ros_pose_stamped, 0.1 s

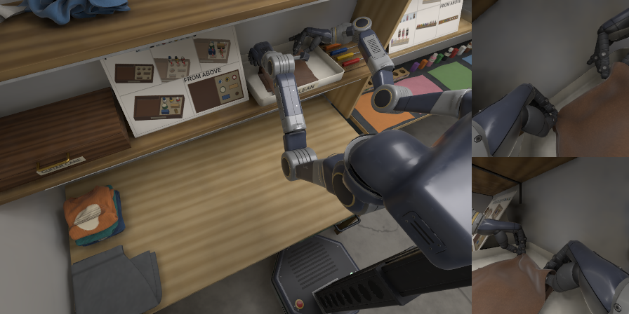R 702 -64 455, 4 72 -70, 79 41 46, 0, tips 15 36 124, 21 48 125, 5 47 126, -12 47 121, -28 103 103. L 712 82 449, 46 -11 -88, -88 11 -47, 0, tips 16 -38 122, 22 -48 125, 3 -46 125, -13 -47 122, -28 -49 109. Base. Camera -13 519 1063, 50 -22 -84, -42 -91 -1
right_pose: {position: {x: 0.7020, y: -0.0639, z: 0.4552}, orientation: {x: -0.412, y: -0.824, z: -0.356, w: 0.156}}
right_gripper: {position: 0.0000}
right_thumb: {thumb_x: 0.0146, thumb_y: 0.0356, thumb_z: 0.1243}
right_index: {index_x: 0.0209, index_y: 0.0484, index_z: 0.1250}
right_middle: {middle_x: 0.0047, middle_y: 0.0472, middle_z: 0.1256}
right_ring: {ring_x: -0.0122, ring_y: 0.0470, ring_z: 0.1212}
right_little: {little_x: -0.0280, little_y: 0.1026, little_z: 0.1030}
left_pose: {position: {x: 0.7116, y: 0.0822, z: 0.4486}, orientation: {x: -0.636, y: 0.732, z: -0.199, w: 0.141}}
left_gripper: {position: 0.0000}
left_thumb: {thumb_x: 0.0158, thumb_y: -0.0382, thumb_z: 0.1219}
left_index: {index_x: 0.0218, index_y: -0.0481, index_z: 0.1250}
left_middle: {middle_x: 0.0026, middle_y: -0.0458, middle_z: 0.1247}
left_ring: {ring_x: -0.0125, ring_y: -0.0466, ring_z: 0.1218}
left_little: {little_x: -0.0280, little_y: -0.0493, little_z: 0.1089}
base: {forward: 0.0000, left: 0.0000, turn_left: 0.000}

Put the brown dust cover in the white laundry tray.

right_pose: {position: {x: 0.7039, y: -0.0642, z: 0.4553}, orientation: {x: -0.409, y: -0.825, z: -0.360, w: 0.149}}
right_gripper: {position: 0.0004}
right_thumb: {thumb_x: 0.0200, thumb_y: 0.0727, thumb_z: 0.1051}
right_index: {index_x: 0.0185, index_y: 0.0268, index_z: 0.1144}
right_middle: {middle_x: 0.0050, middle_y: 0.0361, middle_z: 0.1190}
right_ring: {ring_x: -0.0122, ring_y: 0.0474, ring_z: 0.1212}
left_pose: {position: {x: 0.7115, y: 0.0822, z: 0.4487}, orientation: {x: -0.637, y: 0.732, z: -0.199, w: 0.141}}
left_thumb: {thumb_x: 0.0192, thumb_y: -0.0665, thumb_z: 0.1071}
left_index: {index_x: 0.0183, index_y: -0.0276, index_z: 0.1141}
left_middle: {middle_x: 0.0052, middle_y: -0.0379, middle_z: 0.1194}
left_ring: {ring_x: -0.0126, ring_y: -0.0466, ring_z: 0.1219}
left_little: {little_x: -0.0279, little_y: -0.0494, little_z: 0.1089}
base: {forward: -0.0002, left: 0.0001, turn_left: 0.000}
